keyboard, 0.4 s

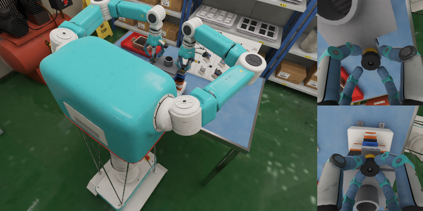R 169 611 733, 0 100 1, -93 0 -37, 22, tips 0 -18 122, 18 0 122, 0 17 121, -17 0 122. L 13 610 816, 0 100 0, -11 0 -99, 40, tips 0 27 123, 27 0 123, 0 -26 123, -27 0 123. Base. Camera 836, 5 79 61, 100 -6 0

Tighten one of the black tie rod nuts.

R> f1 e48 x15 L> q48 x1
